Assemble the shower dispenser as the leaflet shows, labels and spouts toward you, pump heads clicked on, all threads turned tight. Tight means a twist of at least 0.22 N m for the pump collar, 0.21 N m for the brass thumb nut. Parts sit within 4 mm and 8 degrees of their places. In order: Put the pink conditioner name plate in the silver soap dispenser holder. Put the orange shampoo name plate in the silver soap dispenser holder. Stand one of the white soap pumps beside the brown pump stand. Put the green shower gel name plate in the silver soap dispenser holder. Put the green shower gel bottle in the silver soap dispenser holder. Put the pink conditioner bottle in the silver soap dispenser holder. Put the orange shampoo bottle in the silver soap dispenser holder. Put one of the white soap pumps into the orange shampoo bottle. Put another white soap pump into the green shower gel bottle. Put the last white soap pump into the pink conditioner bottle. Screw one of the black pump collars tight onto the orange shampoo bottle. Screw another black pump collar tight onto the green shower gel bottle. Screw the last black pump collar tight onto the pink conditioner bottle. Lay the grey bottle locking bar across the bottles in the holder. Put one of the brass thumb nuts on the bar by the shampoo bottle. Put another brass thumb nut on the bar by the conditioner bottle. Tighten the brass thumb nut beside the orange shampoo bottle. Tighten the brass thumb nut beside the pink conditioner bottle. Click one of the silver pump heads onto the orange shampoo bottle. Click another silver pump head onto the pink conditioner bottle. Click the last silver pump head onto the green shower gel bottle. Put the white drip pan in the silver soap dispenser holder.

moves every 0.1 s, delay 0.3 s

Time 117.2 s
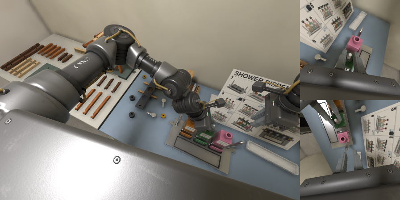C558 R596602294500600500545500589018e643512262 L572625298571569485479500402020e475560348

R481508522501476501500 L480481504500500502500
R471513533502465501500 L470477506502500510500
R465516540503456501500e474507542 L462479506504501520500
R464517542503453501500e471507542 L451487503505501528500
R465517543504451501500e468510540 L441497499506500533500
R465518543505451501500e469513536 L439510497507499534500
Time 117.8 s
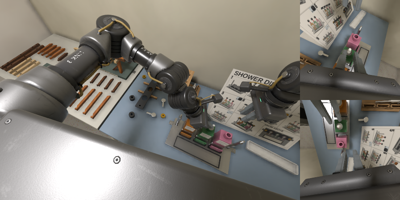C558 R589605303499600502515499599018e639514272 L564618300567573486479500402020e472551350

R466518546506451500500e469513533 L444520497507499533500
R476518551506451500500e471513528 L461527499506500528500
R489519555506451499500e476513522 L480529501504500522500
R502519556507452499500e480512517 L493520500503500513500
R510519556507452499500e481512515
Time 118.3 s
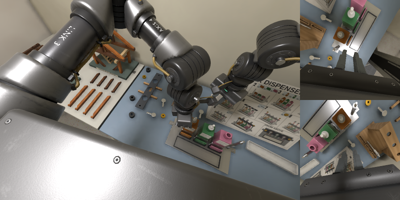C558 R571615325495600505435492575018e622520293 L537619300521598495479500402020e484525343

R514517555508452498500e480510514
R515517555509451497500e478513515 L499499500
R515519555509451497500e478525516
R516525552509452497500e477534516
R513535539509453497500e480543513
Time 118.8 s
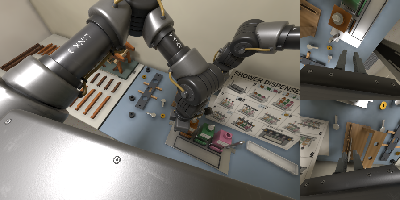C558 R571625354490599509401490497018e610526303 L531627300500600500479500402020e494527337

R509542527509456496500e482544510
R505541513508465496500e489539504 Le500498500
R502534504506474497500e494530501
R502518501504487499500
hold
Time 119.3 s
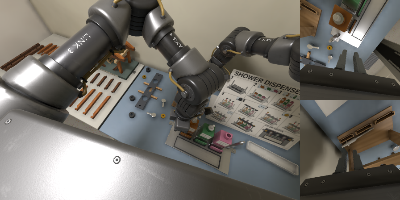C558 R578639376485598513437501422018e598543310 L531627300500600500479500402020e494526337

R501500500501500500500
hold
hold
R500499500
hold
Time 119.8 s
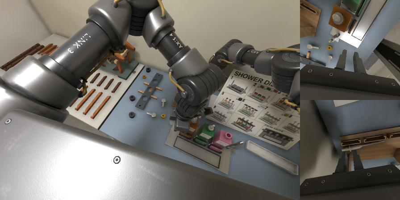C558 R578649377484598515458507410018e597552311 L531627300500600500479500402020e494527337

R499505501
R497515503501499499500
R496521504
R497518504e489520500
R498512502
R499505501
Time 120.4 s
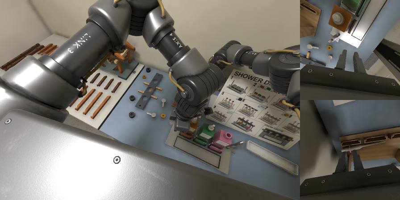C558 R578652378485598516458508410018e595554311 L531627300500600500479500402020e494526337

hold
hold
hold
R500500500500500500482
hold
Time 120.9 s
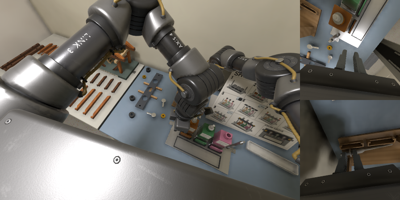C558 R577657379485598516458509410018e592560311 L531627300500600500479500402020e494526337

hold
hold
hold
hold
R495492488500501500500 L485503505
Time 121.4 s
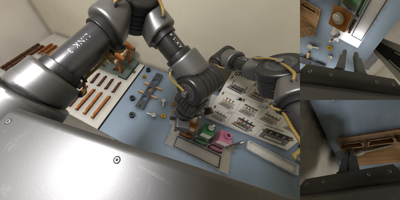C558 R577657379485598516458509409003e592560311 L531627300500600500479500402020e494526337

R489484475500503500500 L468506510
R483477462499509500500 L452508514
R479475453498516500500 L443509516
R477471448498521499500 L437510519e449505524
R478468450497523499500 L437510519
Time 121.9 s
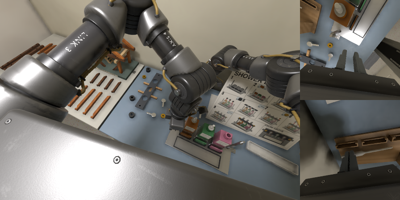C558 R575654374486598517456509410002e598555309 L525628302500600500479500402020e489527340

R482458459497523500500 L438510519
R486450470498523500500 L442509518
R484445479498523499500 L450508515
R478448482498523499500 L461506511500500501500
R463466481499523499500e466465513 L477504506e476501501
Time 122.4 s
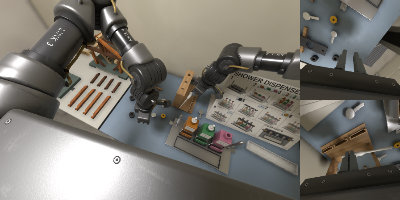C558 R564638350492598518428507431002e613544303 L494634312501600500479500402020e462531353

R451488478500523499500e450475519
R449513478500523499500e440491522
R457531482500523500500e447509519
R474549489501523500500e461529515 L501500501
R491559496502523500500
